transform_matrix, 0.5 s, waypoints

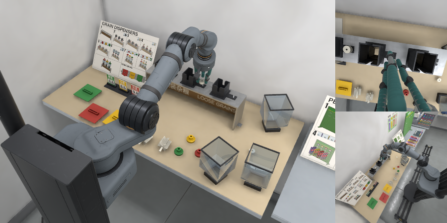R 788 -17 213, 32 14 -94, 74 -66 15, 31. Base. Camera -351 -510 1164, 62 38 -69, 52 -86 -1
matrix: 0.596 0.739 0.316 0.788 0.741 -0.657 0.139 -0.017 0.311 0.151 -0.938 0.213; gripper: 0.031
base: 0.000 0.000 0.000

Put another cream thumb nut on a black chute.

matrix: 0.466 0.834 0.296 0.806 0.825 -0.530 0.196 -0.015 0.320 0.153 -0.935 0.214; gripper: 0.000
